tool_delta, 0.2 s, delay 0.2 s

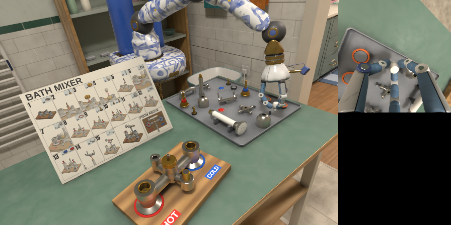R 337 439 690, 4 96 -27, -82 -12 -56, 20, tips 0 -19 146, 14 8 146, -17 9 146. Base. Camera 498, -7 52 85, 99 13 0

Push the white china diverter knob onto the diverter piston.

R510547458507489500485t500509496i490494495m511493494 B500500500
